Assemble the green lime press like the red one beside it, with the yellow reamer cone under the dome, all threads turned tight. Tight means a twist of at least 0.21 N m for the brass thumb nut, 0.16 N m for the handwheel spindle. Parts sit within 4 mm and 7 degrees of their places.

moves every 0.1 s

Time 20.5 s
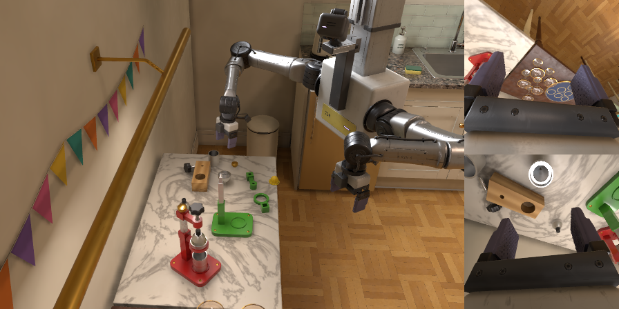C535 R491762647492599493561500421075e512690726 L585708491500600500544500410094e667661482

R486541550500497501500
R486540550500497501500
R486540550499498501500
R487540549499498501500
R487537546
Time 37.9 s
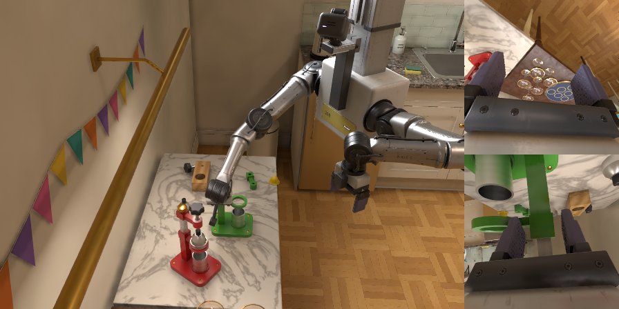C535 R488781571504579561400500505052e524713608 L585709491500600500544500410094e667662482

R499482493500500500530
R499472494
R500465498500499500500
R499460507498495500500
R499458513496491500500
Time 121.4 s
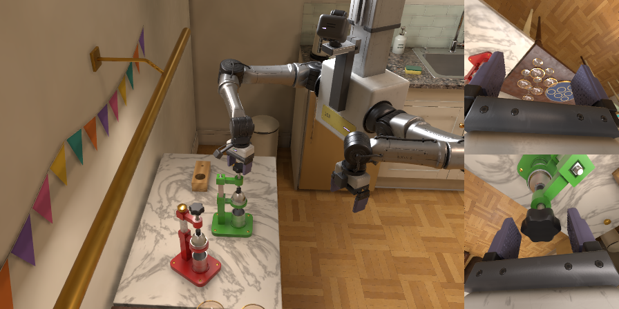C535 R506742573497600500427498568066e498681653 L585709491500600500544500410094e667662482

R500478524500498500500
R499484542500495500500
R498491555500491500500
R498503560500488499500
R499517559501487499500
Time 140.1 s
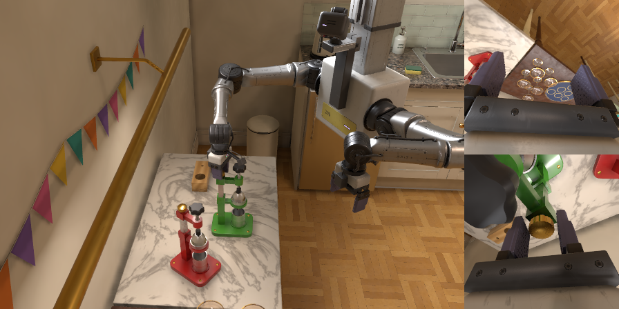C535 R488750574500600500466500406041e497687654 L585709491500600500544500410094e667661482

R500500500500437500500
R499500500500437500500
R500501500501437500500
R500500500500437500500
R500499499500437500500
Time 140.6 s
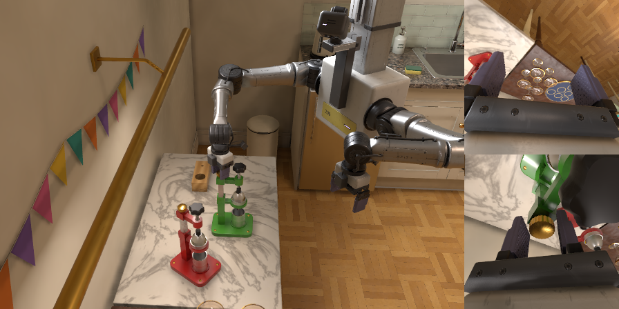C535 R488750574500600500570500429041e497688654 L585709491500600500544500410094e667661482

R500500500500441500460
R500500500500462500500
R500500500500485500500
R500500500
hold
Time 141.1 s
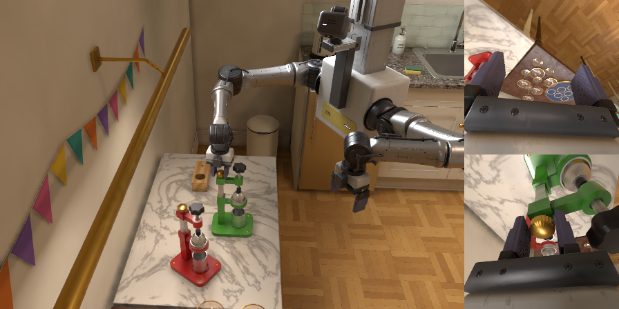C535 R488750574500600500597500478032e497689654 L585709491500600500544500410094e667661482

hold
hold
hold
R499500500500525500500e500497498
R499500500500550500500
R500500500500562500500
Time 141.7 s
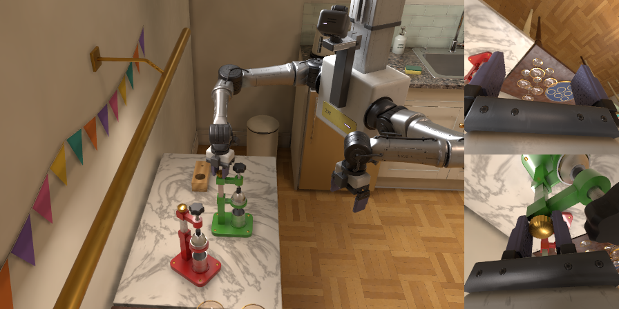C535 R489750574500600500584500447031e497688654 L585708491500600500544500410094e667660482

R500500500500563500500
R500500500500563500500e501496499
R500500500500563500500
R500500500500563500500
R500500500500563500500
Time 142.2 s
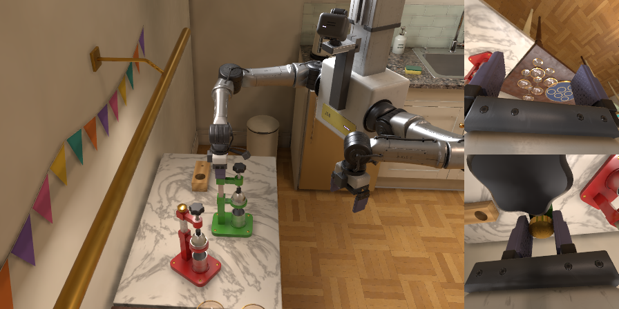C535 R488750574500600500488500401031e497687653 L585708491500600500544500410094e667662482

R500500500500563500500
R500500500500563500500e500496499
R500500500500563500500
R500500500500564500500
R500500500500563500500e501494500
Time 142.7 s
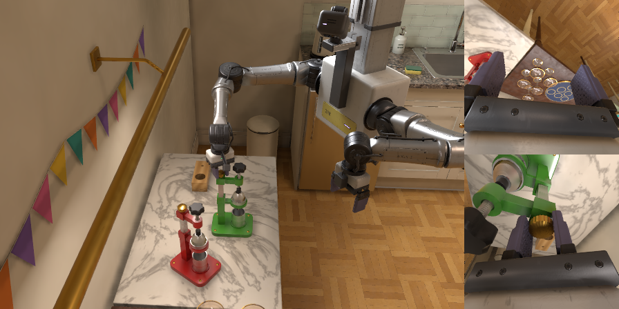C535 R489750574500600500405500468031e497685653 L585709491500600500544500410094e667660482

R500500500500563500500
R499500500500563500500
R499500500500563500500
R499500500500563500500
R499500500500563500500
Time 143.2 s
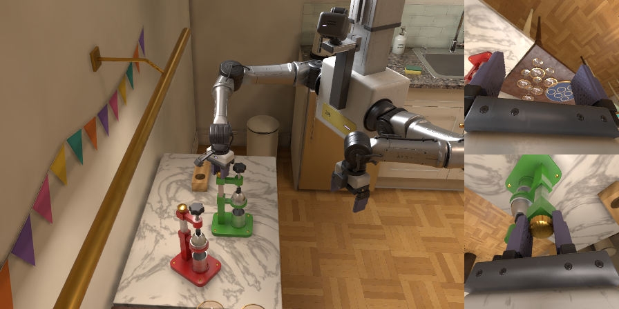C535 R489750574500600500430500571031e498683653 L585709491500600500544500410094e667661482

R499500500500563500500
R499500500500563500500e501492497
R499500500500563500500
R499500500500564500500
R499500500500563500500
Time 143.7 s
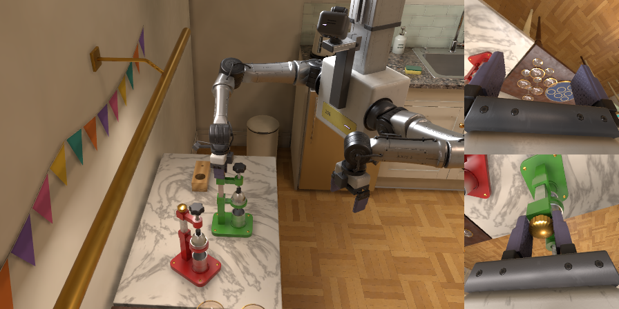C535 R489750574500600500523500597031e498680652 L585709491500600500544500410094e667661482

R499500500500563500500
R499500500500563500500
R499500500500559500510e502492496
R499500500500538500500
R499500500500516500500
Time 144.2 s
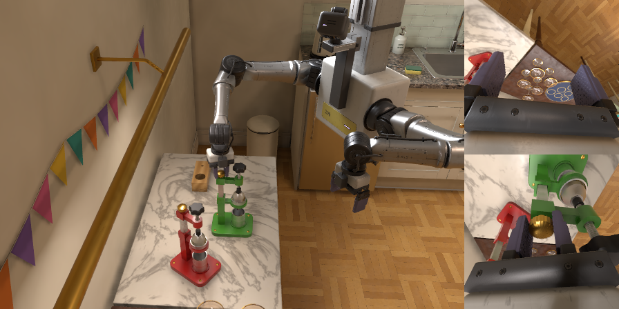C535 R489750574500600500597500523031e499677650 L585709491500600500544500410094e667661482

hold
hold
hold
R501501500500495500500
R500500500500475500500
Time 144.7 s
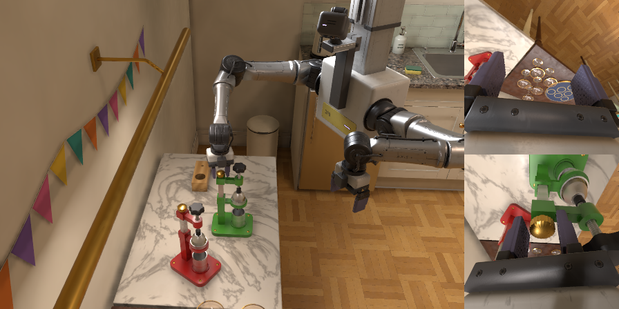C535 R488750574500600500597500522041e499677650 L585709491500600500544500410094e667661482

R500500501500452500500
R500500501500440500500
R500500500500437500500
R500500499500437500500
R500500500500437500500
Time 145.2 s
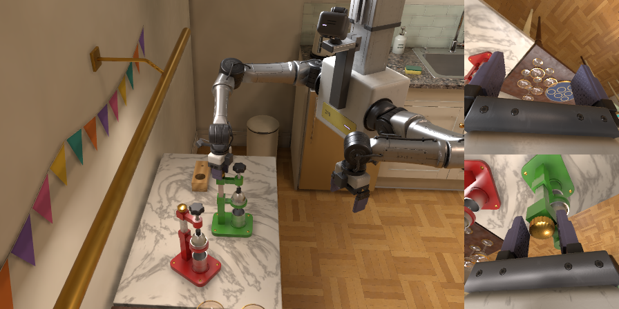C535 R488750574500600500545500589041e498681652 L585709491500600500544500410094e667661482

R500500500500437500500e499504500
R500500500500437500500
R500500500500437500500
R500501500500437500500
R500500500500437500500
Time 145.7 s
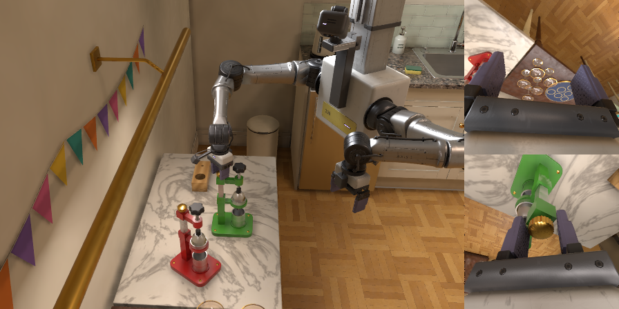C535 R488750574500600500430500572041e498683652 L585709491500600500544500410094e667660482

R500500500500437500500
R500500500500437500500e500502502
R500500500500437500500
R500500500500437500500
R500499500500437500500
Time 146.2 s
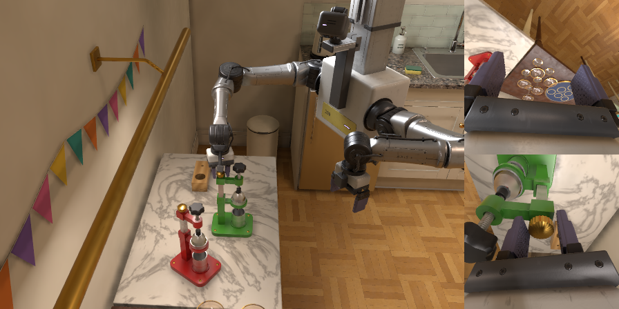C535 R488750574500600500405500468041e497685653 L585709491500600500544500410094e667661482

R500500500500437500500
R500500500500437500500e500500502
R500501500500437500500
R500500500500437500500
R500500500500437499500
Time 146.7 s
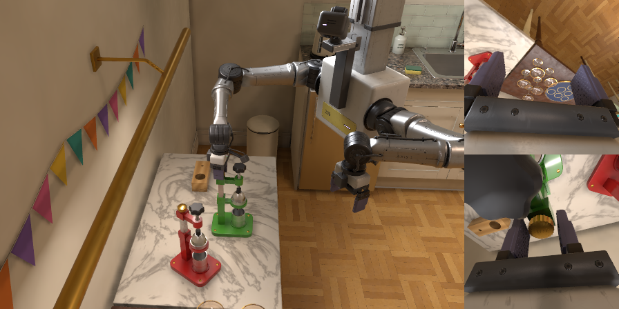C535 R488750574500600500488500401041e497687653 L585709491500600500544500410094e667661482

R500500500500438500500
R500500500500438500500
R500500500500437500500
R500500500500437500500e500500499
R500500500500441500460
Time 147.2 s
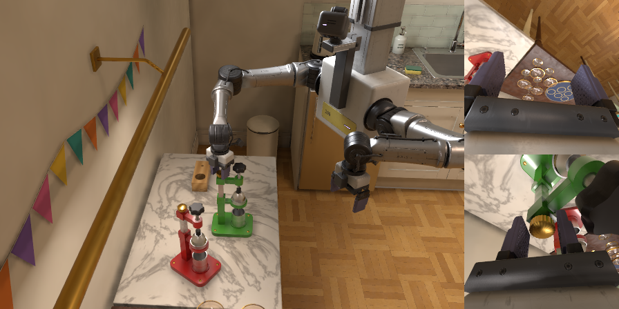C535 R488750574500600500584500446041e497688654 L585709491500600500544500410094e667661482

R501500500500462500500
R500500500500484500500
R500500500
hold
hold
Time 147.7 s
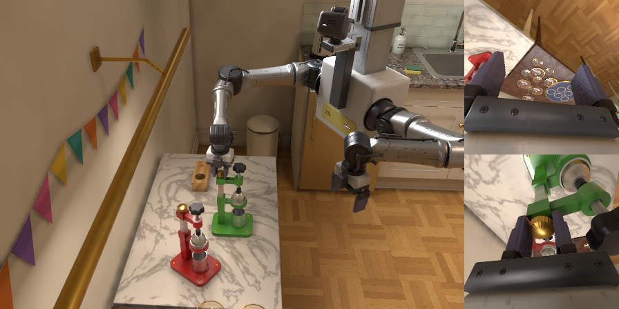C535 R489750574500600500597500478031e497689654 L585709491500600500544500410094e667661482

hold
hold
R499500500500525500500
R499500500500550500500
R499500500500562500500
R499500500500563500500e500496497
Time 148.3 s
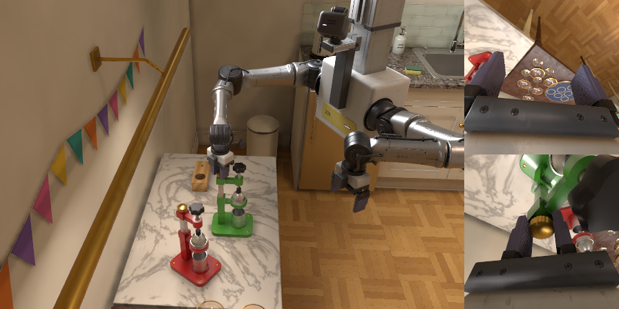C535 R489750574500600500563500422031e497688654 L585709491500600500544500410094e667661482

R499500500500564500500
R499500500500564500500
R499500500500563500500
R499500500500563500500e501495498
R499500500500564500500
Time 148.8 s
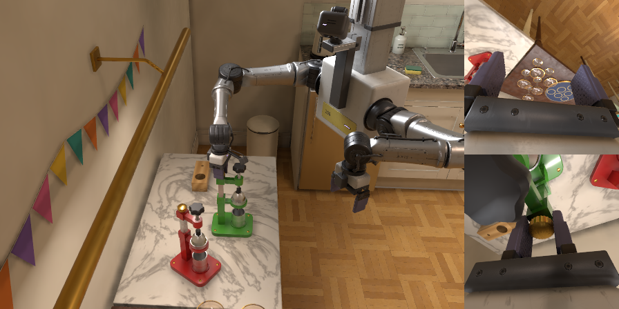C535 R489750574500600500457500410031e497686653 L585709491500600500544500410094e667661482

R499500500500564500500
R499500500500563500500
R499500500500563500500
R499500500500563500500
R499500500500563500500
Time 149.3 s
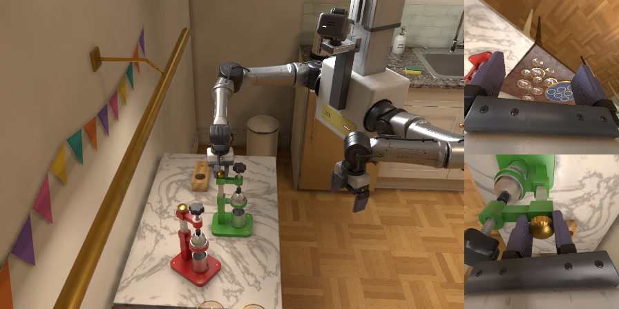C535 R489750574500600500400500501031e497685653 L585709491500600500544500410094e667662482

R499500500500563500500e500495497
R499500500500563500500
R500500500500563500500
R500500500500563500500e501495498
R500500500500563500500
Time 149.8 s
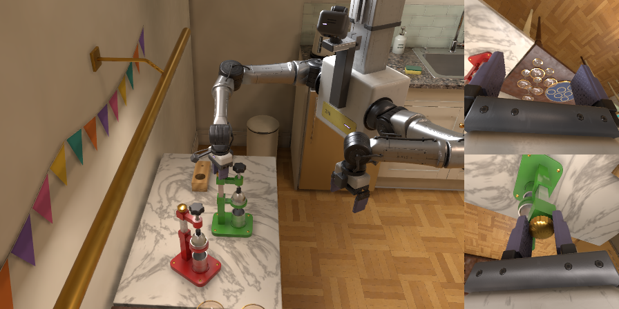C535 R488750574500600500457500590031e498683652 L585709491500600500544500410094e667660482

R500500500500563500500
R500500500500563500500
R500500500500563500500e501494497
R500500500500564500500
R500500500500563500500
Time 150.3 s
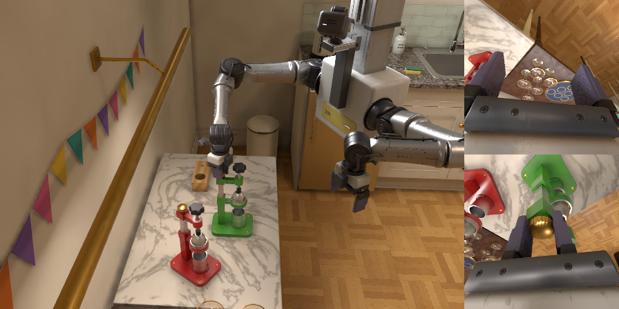C535 R489750574500600500564500577031e498680651 L585709491500600500544500410094e667661482

R500500500500563500500
R500500500500559500510e502491497
R500500500500538500500
R499500500500515500500
hold
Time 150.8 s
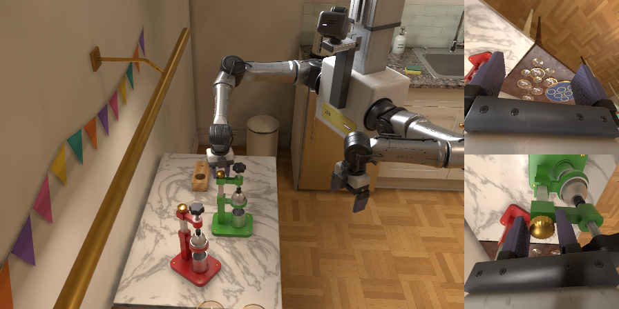C535 R488750574500600500598500520041e499677650 L585709491500600500544500410094e667661482

R500500500500500500500
hold
R500500500500496500500
R500500500500477500500
R500500500500456500500
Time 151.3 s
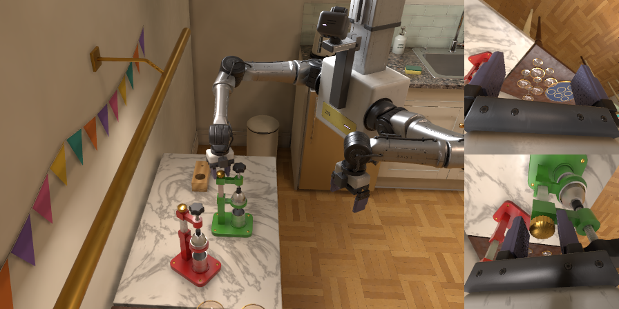C535 R488750574500600500591500541041e499678650 L585709491500600500544500410094e667661482

R500500500500444500500
R500500500500441500500
R500500500500441500500
R500500500500441500500
R500500500500442500500
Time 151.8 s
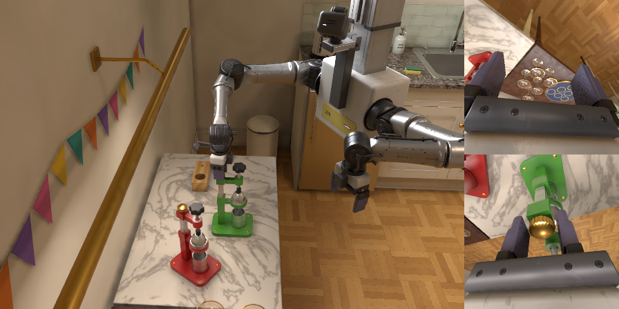C535 R488750574500600500511500599041e498681652 L585709491500600500544500410094e667661482

R500500500500442500500
R500500500500442500500e500501502
R500500500500441500500
R500500500500441500500
R500500500500441500500
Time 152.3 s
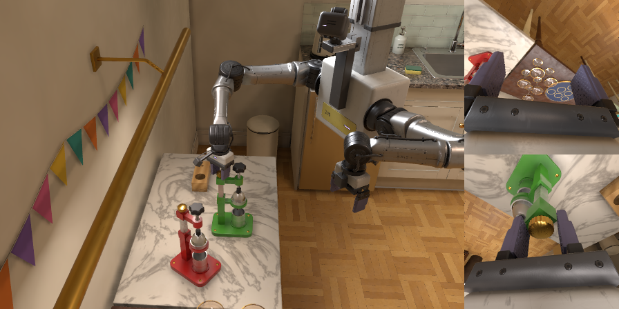C535 R488750574500600500419500559041e498683652 L585709491500600500544500410094e667661482

R500500500500441500500
R500500500500442500500
R500500500500442499500
R500501500500442500500e500500500
R500500500500441500500
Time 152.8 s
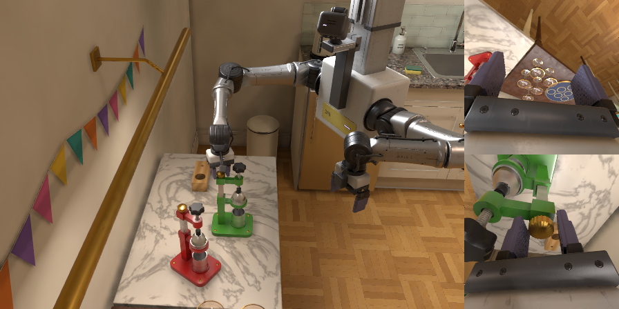C535 R488750574500600500408500460041e497685653 L585709491500600500544500410094e667661482

R500500500500441500500
R500500500500441500500
R500500500500445500460
R500500500500465500500
R500500500500486500500
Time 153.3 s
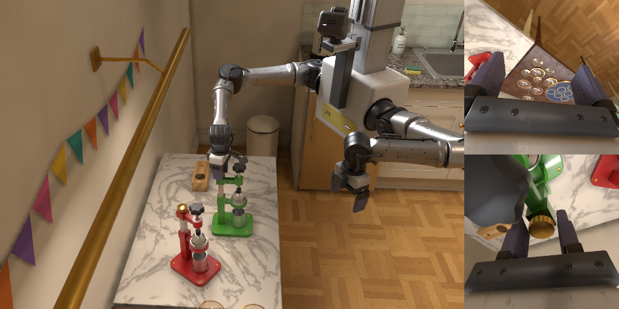C535 R488750574500600500468500405041e497687653 L585709491500600500544500410094e667661482

R500500500
hold
hold
hold
hold
R500500500500524500500
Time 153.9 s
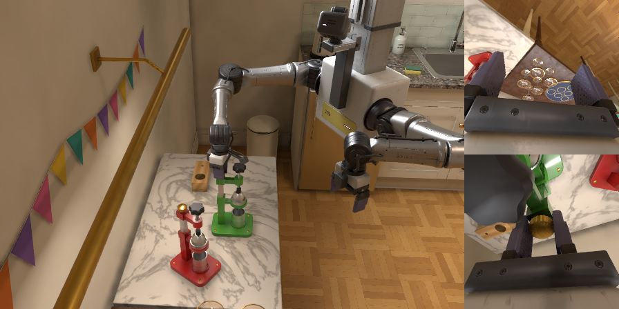C535 R488750574500600500467500406031e497687653 L585709491500600500544500410094e667661482

R500500500500548500500
R500500500500559500500e501494499
R500500500500559500500
R500500500500560500500
R500500500500560500500
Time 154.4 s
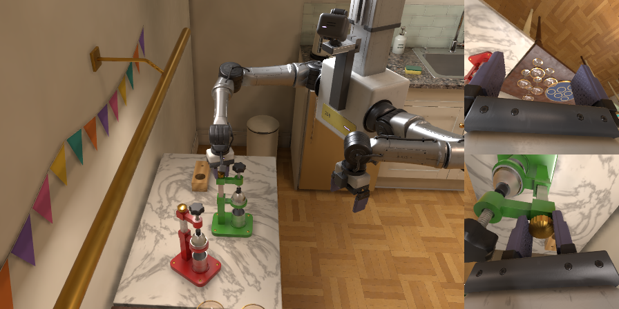C535 R489750574500600500402500481031e497685653 L585709491500600500544500410094e667662482

R500500500500560500500
R499500500500559500500
R499500500500559500500
R499500500500560500500
R499500500500560500500e500495497
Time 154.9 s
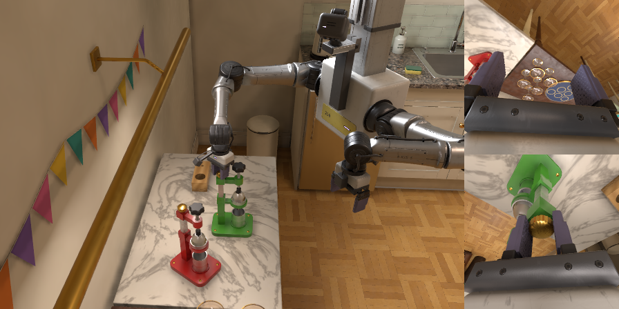C535 R489750574500600500436500577031e498684653 L585709491500600500544500410094e667662482

R499500500500560500500
R499500500500560500500
R499501500500560500500
R500500500500561500500e501494496
R500500500500557500500
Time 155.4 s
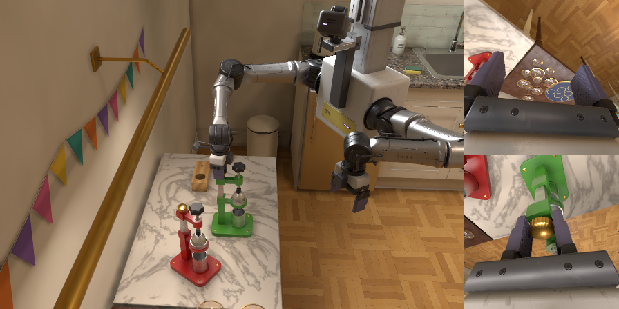C535 R488751574500600500534500594032e498681652 L585709491500600500544500410094e667660482

R501500500500537500500
R500500500500515500500
hold
R500500500
R500500500500502500500
R500500500500511500500
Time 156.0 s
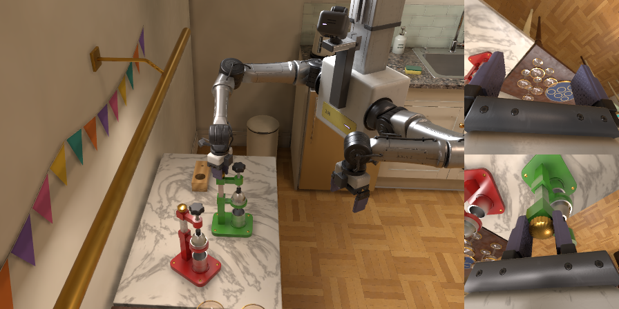C535 R488751574500600500555500584031e498680652 L585709491500600500544500410094e667660482

R500500500500519500500
R500500500500515500500
R500500500500508500500
hold
hold
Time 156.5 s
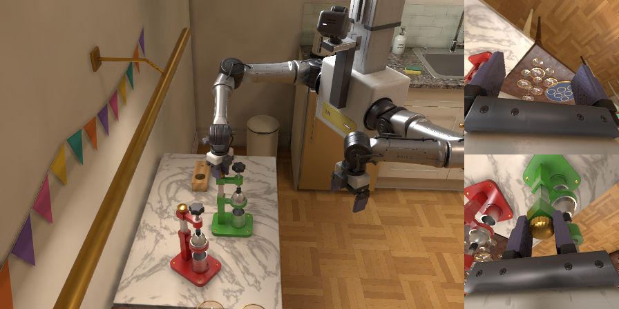C535 R488751574500600500569500572031e498680652 L585709491500600500544500410094e667660482

R500500500500510500500
R500500500500517500500
R500500500500514500500
hold
hold
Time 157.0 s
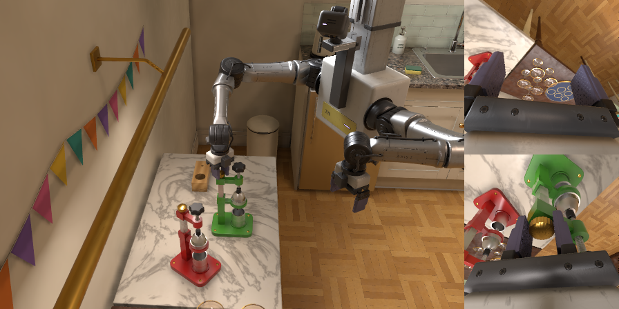C535 R488751574500600500579500561032e498680651 L585709491500600500544500410094e667661482

R500500499500501500514
hold
hold
hold
hold
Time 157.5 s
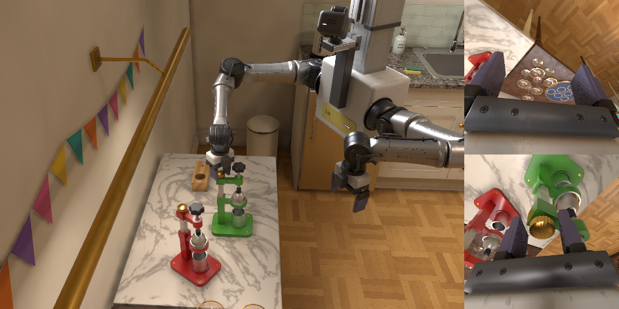C535 R488751574500600500580500560046e498680651 L585709491500600500544500410094e667661482

hold
R500498500
R500489500
R500478500
R499468501
R497463504500500500540
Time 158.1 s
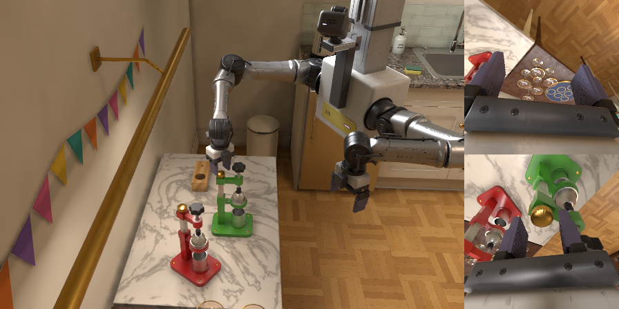C535 R488743574500600500580500560046e498676652 L585709491500600500544500410094e667661482

R489466515500500500540e501479516
R479475528500500500540
R473482539501500500540
R472486541500500500534
R477490533
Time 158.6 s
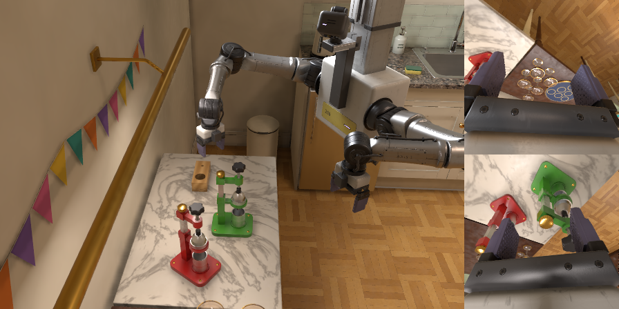C535 R480730586500600500580500560073e498669666 L585709491500600500544500410094e667661482

R483493522
R492496510
R497499503
hold
hold
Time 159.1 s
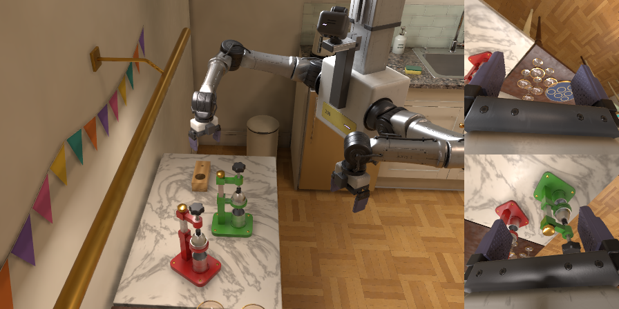C535 R474728594500600500580500560094e498668671 L585709491500600500544500410094e667661482

hold
hold
hold
hold
hold
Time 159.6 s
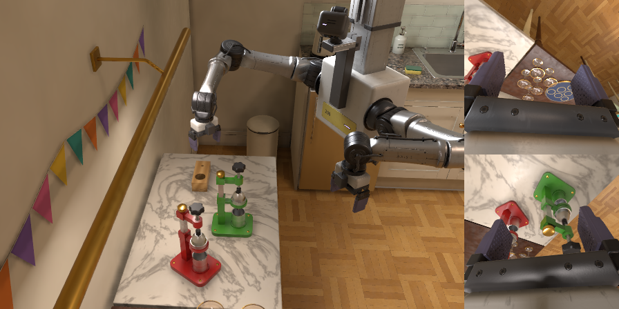C535 R474728594500600500580500560094e498668671 L585709491500600500544500410094e667661482

done
